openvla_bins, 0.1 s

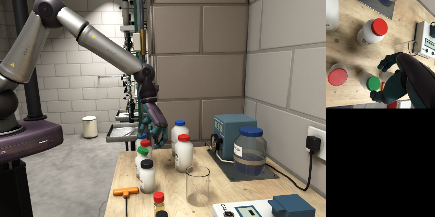R -51 114 797, -42 89 17, 86 45 -24, 56, tips 15 11 125, 24 82 125, 6 83 125, -10 40 66, -22 39 60. Camera 406, -2 -98 -20

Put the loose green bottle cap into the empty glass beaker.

125 132 127 128 128 128 150 128 128 128 128 128 128 128 128 128 128 128 128 128 128 128
